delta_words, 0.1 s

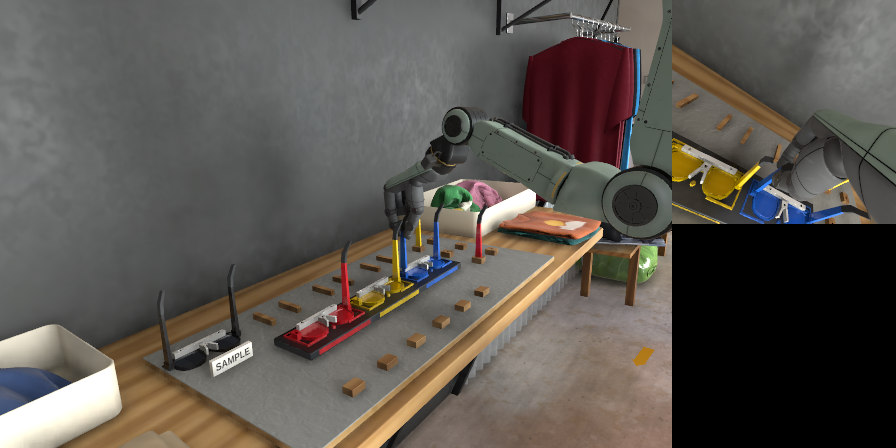R 131 299 1034, -5 100 3, -69 -6 72, 0, tips 20 45 148, 22 69 150, 8 54 76, -13 51 67. Base. Camera 436, -1 26 97, 100 5 0

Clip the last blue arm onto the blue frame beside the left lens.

R right 1 down 2 tipaway 0 open 1t504518493i503483494m500499501r500499501 B500500500
